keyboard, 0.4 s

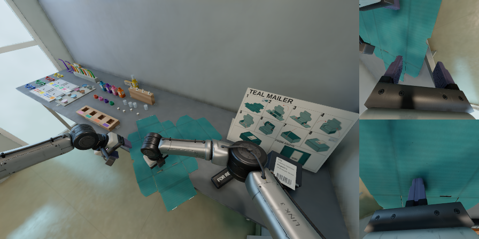R -103 582 251, 1 100 1, 75 -1 66, 0. L -269 511 286, 40 89 20, -79 45 -41, 70. Head 0 47. Camera 1357, 0 73 68, 100 0 0

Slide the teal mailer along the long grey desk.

R> d2 r10 w7 L> a2 f1 s6
